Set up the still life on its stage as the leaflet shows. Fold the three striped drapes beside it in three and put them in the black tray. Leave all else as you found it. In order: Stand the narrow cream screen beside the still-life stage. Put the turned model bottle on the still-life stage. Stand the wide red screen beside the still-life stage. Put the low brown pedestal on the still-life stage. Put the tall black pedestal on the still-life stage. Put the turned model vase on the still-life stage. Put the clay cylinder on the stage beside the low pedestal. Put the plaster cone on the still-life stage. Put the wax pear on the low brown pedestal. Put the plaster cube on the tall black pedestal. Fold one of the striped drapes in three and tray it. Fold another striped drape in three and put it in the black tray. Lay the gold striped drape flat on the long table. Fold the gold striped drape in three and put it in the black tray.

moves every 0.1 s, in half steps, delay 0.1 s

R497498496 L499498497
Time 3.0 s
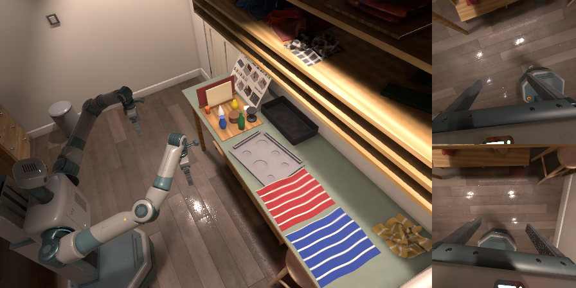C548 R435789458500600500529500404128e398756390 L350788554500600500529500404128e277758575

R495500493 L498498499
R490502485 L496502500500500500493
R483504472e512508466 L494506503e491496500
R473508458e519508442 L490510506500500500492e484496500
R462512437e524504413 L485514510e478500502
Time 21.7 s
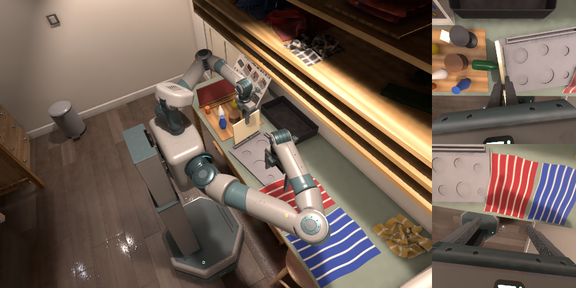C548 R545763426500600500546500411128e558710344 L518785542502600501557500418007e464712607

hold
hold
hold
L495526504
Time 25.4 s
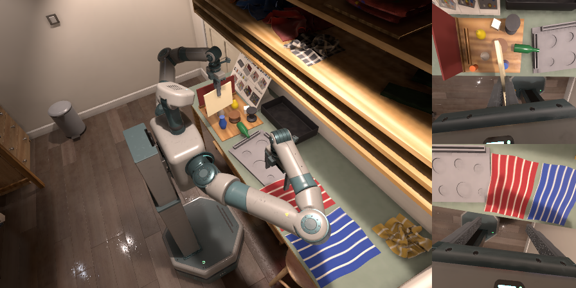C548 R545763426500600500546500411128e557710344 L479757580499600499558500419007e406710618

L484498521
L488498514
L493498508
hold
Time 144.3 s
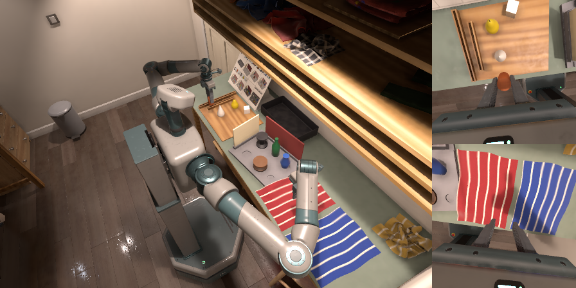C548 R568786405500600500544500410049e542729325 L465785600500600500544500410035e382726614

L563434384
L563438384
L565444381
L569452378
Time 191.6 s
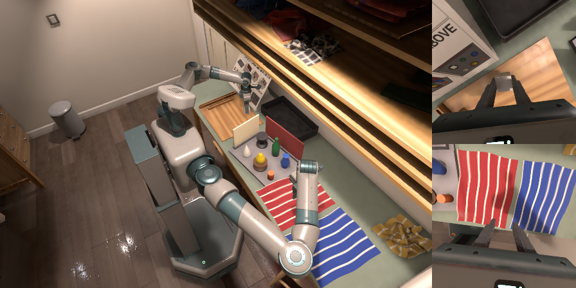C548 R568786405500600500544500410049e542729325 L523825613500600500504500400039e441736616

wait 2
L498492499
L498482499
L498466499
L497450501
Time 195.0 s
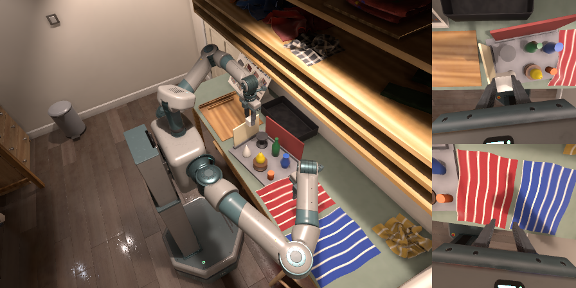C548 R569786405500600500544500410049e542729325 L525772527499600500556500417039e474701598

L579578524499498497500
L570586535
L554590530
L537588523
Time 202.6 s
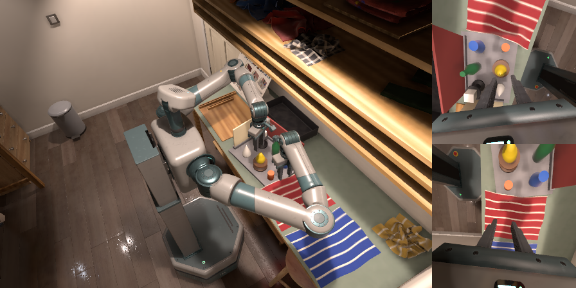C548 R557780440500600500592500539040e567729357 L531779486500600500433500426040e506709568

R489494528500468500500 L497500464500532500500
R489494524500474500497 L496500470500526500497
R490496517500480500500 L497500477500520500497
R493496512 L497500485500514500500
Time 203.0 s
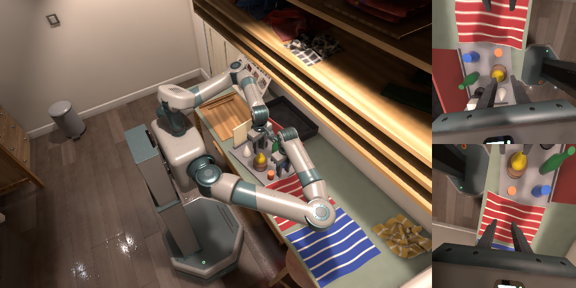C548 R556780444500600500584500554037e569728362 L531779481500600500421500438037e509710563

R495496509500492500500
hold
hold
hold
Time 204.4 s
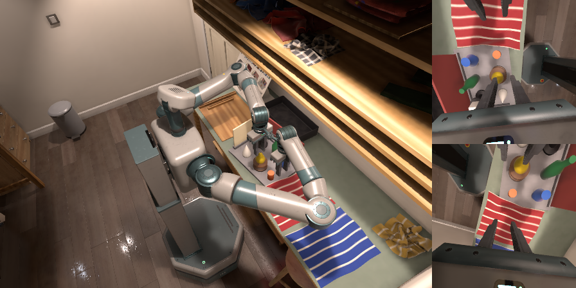C548 R555779445500600500581500558037e570728364 L531779479500600500418500442037e510710561

B495476475
B491462461
B489454453
B490456454
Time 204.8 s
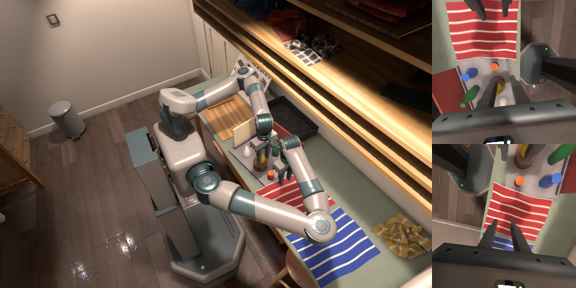C548 R557780420500600499587500550037e564728338 L537780456500600500413500450037e523710539

B493466465
B496484482
R495494520498500499500
hold
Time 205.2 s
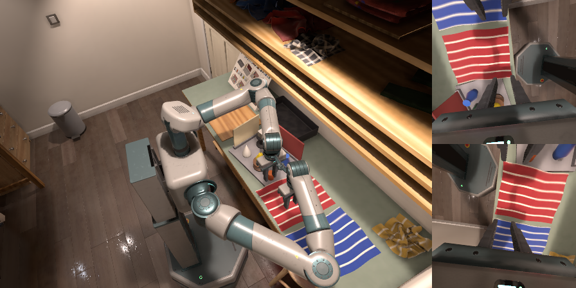C548 R557780401500600501590500544037e559728321 L539779439500600501410500456037e531710524

hold
L500498488
hold
hold
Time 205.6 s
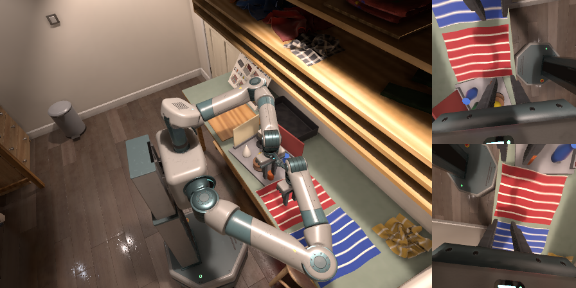C548 R557779404500600500590500544037e559728321 L539779441500600500410500456037e531710525

hold
hold
hold
hold
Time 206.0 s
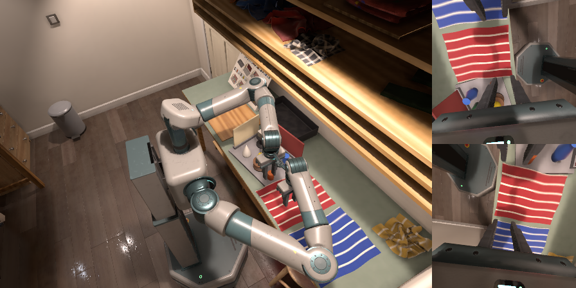C548 R557779404500600500590500544037e559728321 L539779441500600500410500456037e531710525

hold
R497502501 L497504501
R495508502 L496510503
R494520503 L495520502
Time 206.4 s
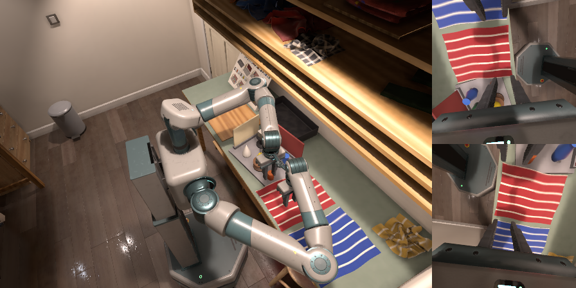C548 R557780403500600500590500544037e559728321 L539780440500600500410500456037e531710525

R492530502 L496530500
R489542503 L495542497
R487552502 L493554496
R485566503 L492566498
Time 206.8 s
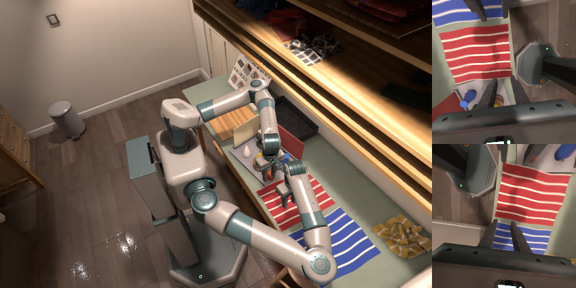C548 R556785404500600500590500544037e559731321 L539785440500600500410500456037e531713524

R485576503 L490578497
R485586503 L493586496
R485590503 L493590496
R485594503 L493592496
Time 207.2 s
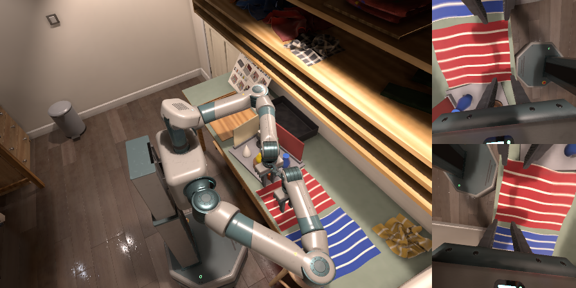C548 R554797404500600500590500544037e558737320 L538797440500600500410500456037e533720524

R486592504 L493594496
R489592503 L494592499
R492588502 L496588500
R493582501 L496580500e499550493
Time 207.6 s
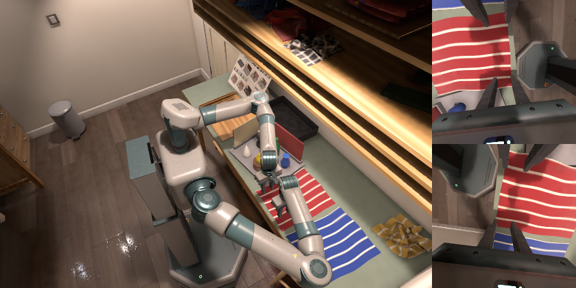C548 R552812404500600500590500544037e557746320 L537812439500600500410500456037e533731522

R495572502 L496572500
R495560502 L497560501
R497548501e495520502 L497550501
R497534501 L499536502
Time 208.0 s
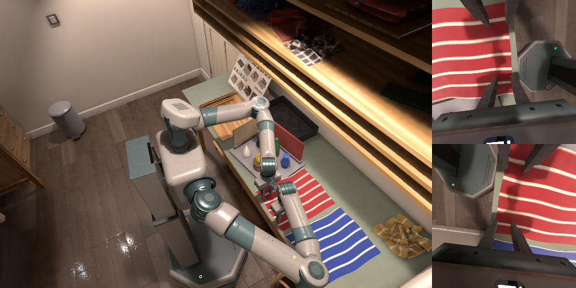C548 R552823404500600500590500544037e555753320 L537823439500600500410500456037e533738522

R497524501 L497524501
R497514501 L497512501
hold
R499500502500502500500
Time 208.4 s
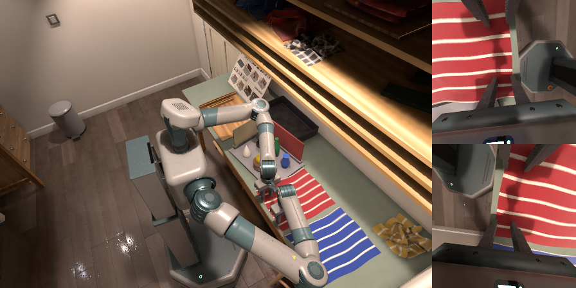C548 R552827404500600500590500544037e555754320 L537827439500600500410500456037e533741521

hold
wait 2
R497498501 L497500501
R497502501 L497502501
R497504501 L497504501
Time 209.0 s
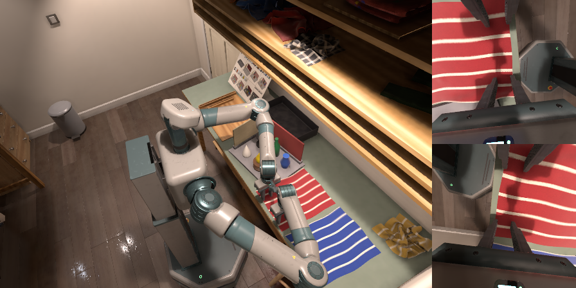C548 R552828404500600500590500543037e555754320 L537827439500600500410500456037e533742521

R497508501 L497506501
R497508501 L497508501
R497508501 L497508501
R497508501 L497508501
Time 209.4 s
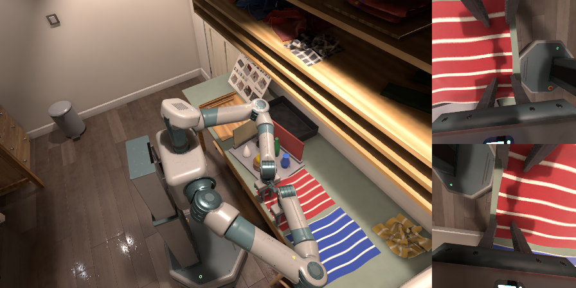C548 R552829404500600500590500543037e555755320 L537829439500600500410500456037e533743521

R497508501 L497506501
R497512501 L497508501
hold
R497510501
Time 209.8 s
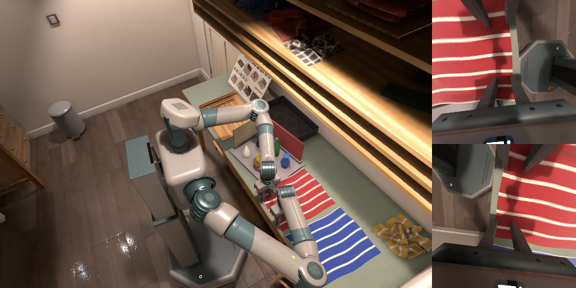C548 R552829404500600500590500543037e555755320 L537829439500600500410500456037e533743521

R497508501
R497506501500500500495 L499506502500500500495
hold
L499504502
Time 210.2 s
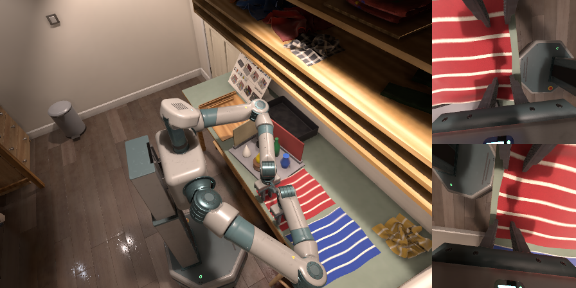C548 R552829404500600500590500544033e555755320 L537829439500600500410500456033e533743521

hold
R499506502500500500496 L499504502501500498496
hold
R499504502500500500495 L499504502500500500496
hold
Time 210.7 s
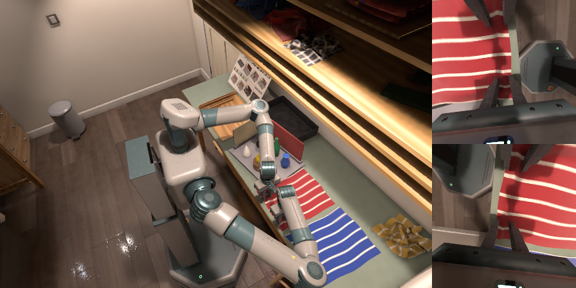C548 R552829404500600500590500544029e555755320 L537829439500600500410500456029e533743521

R497506501500500500497 L501504503500500500496
hold
R498506499501500498494 L499506502501500498496
hold
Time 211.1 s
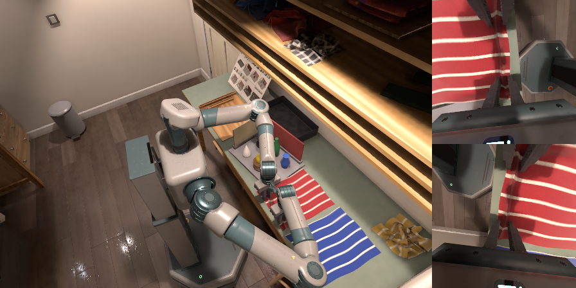C548 R552829405500600500590500544017e555755320 L537829439500600500410500456018e533743521

R500506500500500500497 L499504502500500500495
hold
R500506500500500500496 L501506503500500500497
hold
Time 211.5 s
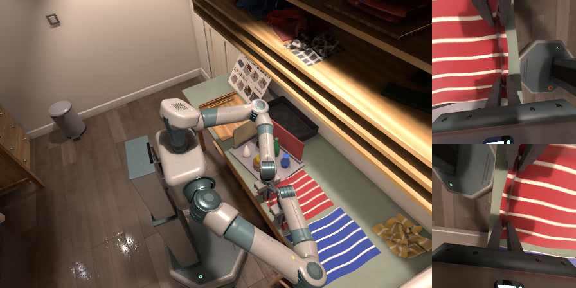C548 R552829404500600500590500544014e555755320 L537829439500600500410500456013e533743521

R500506500501500498497 L498506503501500498497
hold
R500506500498500499497 L498504503500500500497
L498506503500500500500
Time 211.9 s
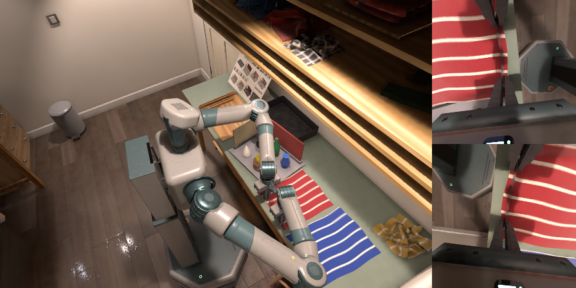C548 R552829404500600500590500544006e554755320 L537829439500600500410500456006e533743521

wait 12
R500508500
hold
R500506500
hold
hold
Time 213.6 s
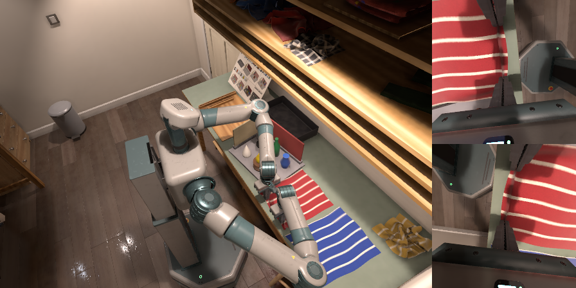C548 R552829404500600500590500544002e555755320 L537829439500600500410500456002e533743521

hold
hold
hold
hold
R499508502
hold
R500506500
hold
hold
hold
hold
hold
hold
hold
R499508502
hold
R500506500
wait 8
R499508502
hold
R500506500
hold
hold
hold
hold
hold
hold
R499508502
hold
hold
R500506500
hold
hold
R500502500 L499502502
R502498501500502500500 L501496503
R503490502499502502500 L503488504499500502500
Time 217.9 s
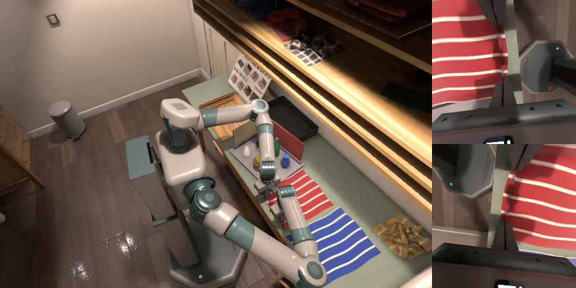C548 R552829404500600500590500544002e555756320 L537829439500600500410500456002e533743521

R506478501498502503500 L505478503498500503500
R510466503497500505500 L507466504496500507500
R513458505496500507500 L511458504497500510500
R518456508496500511500 L517454507495500513500
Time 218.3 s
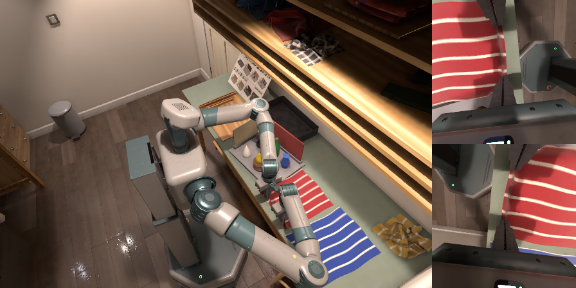C548 R553826405498600499590503543002e555754321 L538826439498600499410497456002e533742522

R524456511494500515500 L525456509494500515500
R530460512493500517500 L528460511491500516500
R533464514490500517500 L533466514490500517500
R537472516490500517500 L537474516490500517500
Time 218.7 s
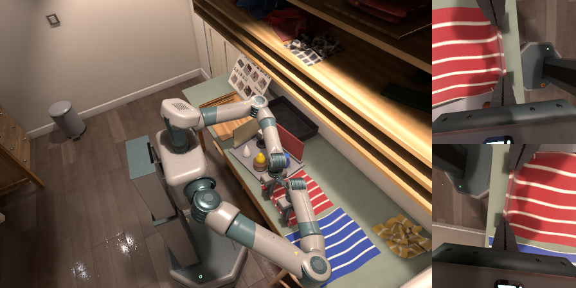C548 R557820406490599496590511543002e558751324 L542819440490599495411489457002e532739525

R539480517490500517500 L538482519490500517500
R540488518492500518500 L540490518492500518500
R542496519490500517500 L542496519492500518500
R541502521490500517500 L542502519493500517500
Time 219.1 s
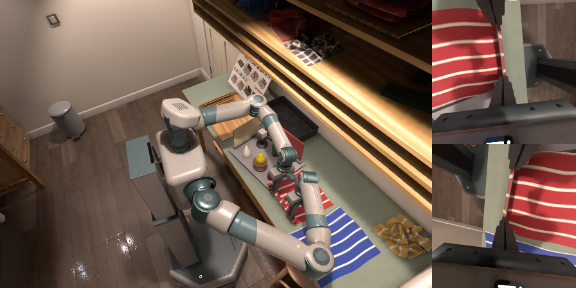C548 R564817408480598491588522542002e562749330 L548817443480597491412478457002e531740528

R542508519490500517500 L542508519491500516500
R540514518491500516500 L539516520491500516500
R537520516491500516500 L536522518490500517500
R533526514491500516500 L532526516491500516500
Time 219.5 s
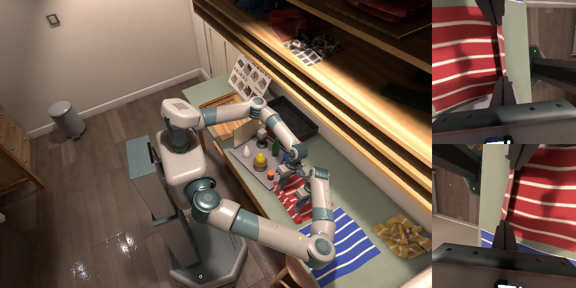C548 R571818411470595486585533541002e566750338 L555818446470595486415467459002e531743527

R529530514491500516500 L530528512491500516500
R525528512493500512500 L524528511492500514500
R520524509494500510500 L519526511494500510500
R512518507496500507500 L514520508496500507500
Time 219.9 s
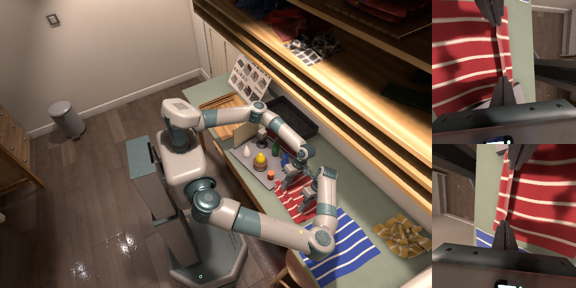C548 R576823413462591482582542539002e568753346 L560823447462591482418458461002e531749524

R509512505497500505500 L509514505497500505500
hold
L501502503
R499500502
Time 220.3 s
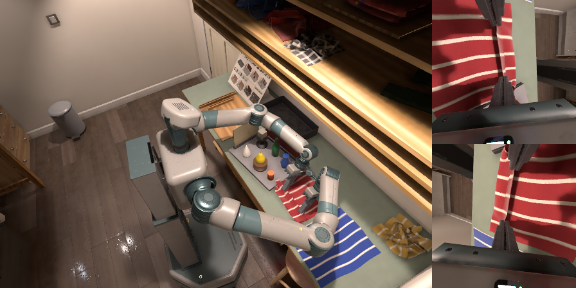C548 R577825414459589481581545539002e569754350 L562825448459589480420455461002e531751522

hold
hold
R497498501500500500524 L497498501500500500524
hold
hold
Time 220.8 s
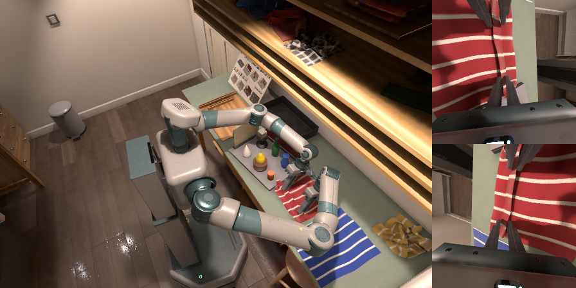C548 R577825414459589481581545539026e569754350 L562825448459589480420455461024e531752522

hold
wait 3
L497500501501500498500
R499498502502500497500 L497500501502500497500
R497500501503500495500 L497500501503500495500e502490501
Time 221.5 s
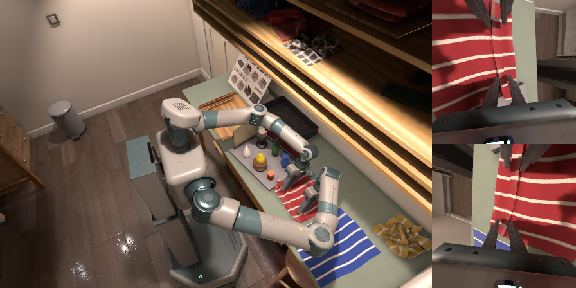C548 R577825414459589481581545539026e569754350 L562825448459589481420455461026e531751522

R497500501503500490500 L497500501505500491500
R496502500504500489500e498496487 L497500501506500490500
R496502500505498487500 L497502501505500487500
R496502500506498485500 L496502500506500485500
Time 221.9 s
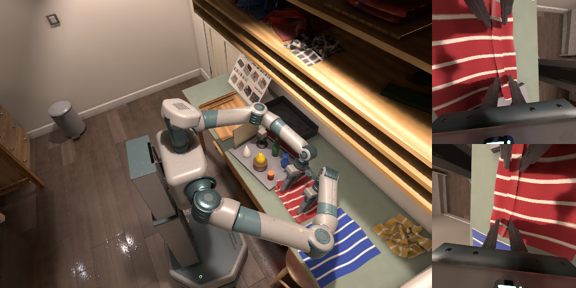C548 R577826414464592483583540540026e568754348 L562826448463591483418459460026e531749523

R496502500508500486500 L496504500506500485500
R496502500508500486500 L496502500506500485500
R496502500508500486500 L498502499506498485500
R497502501506500485500 L497502501506500485500
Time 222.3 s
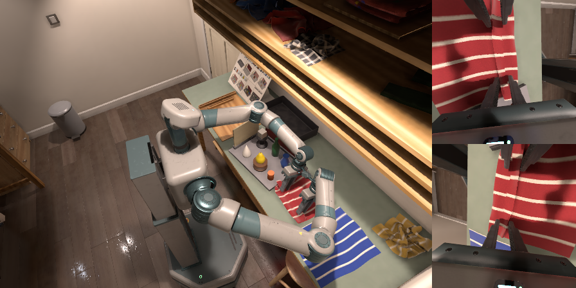C548 R577826414470594486585533541026e567753344 L562826448470594486415466459026e531748524

R497502501507500483500 L497502501507500483500
R496502500507500483500 L497502501509500484500
R496502500508500486500 L496502500509500484500
R497502498508500486500 L497502498508500486500
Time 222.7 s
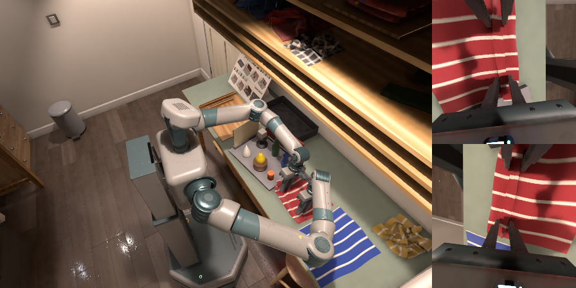C548 R577827414478597489587524542026e566753340 L561827448478597489413475458026e531746526

R497502501508500486500 L496502500506500485500
R497502501506500485500 L497502501506500485500
R501500503506500485500 L501502503507500483500
R508500507506500485500 L510502506506500485500
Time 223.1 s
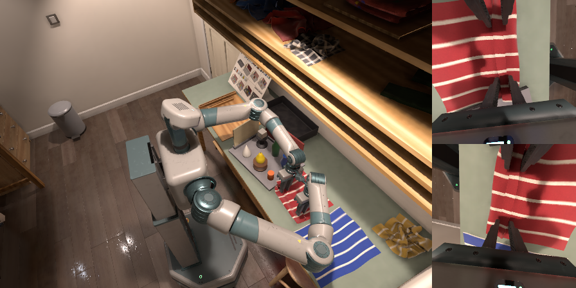C548 R577828414486599493589516543026e564753337 L561828448486599493411484457026e531744526

R517500510507500483500 L517500510506500485500
R526500515509500484500 L528500516508500486500
R533500519508500486500 L530500519508500486500
R537500521507500488500 L537500521507500488500e504488493
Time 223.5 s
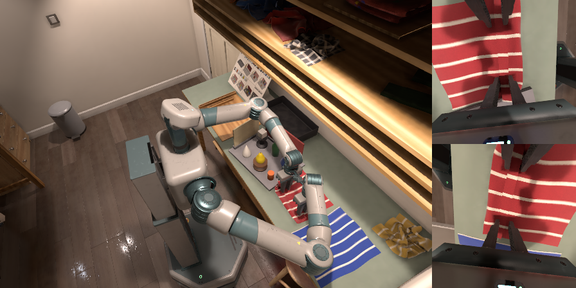C548 R579828415494600497590507544026e563754335 L564828449494600497410493456026e531743526

R540500523 L538500522506500490500e503490495
R540498523 L542498524e502492497
R542498524 L542498524e501496498
R540496523e515494531 L542498524
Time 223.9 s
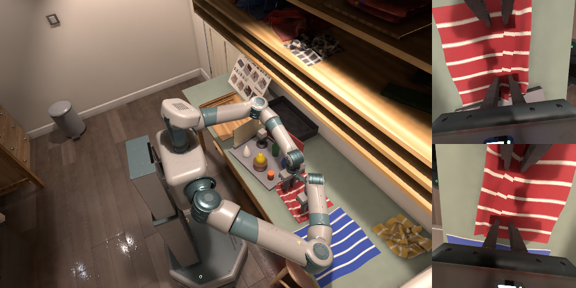C548 R586828418499600500590501544026e564754337 L571828452499600500410500456026e532741525

R540498523499500497500 L540498523
R535496520 L535498520
R531498518 L530498517
R524498511 L523498513
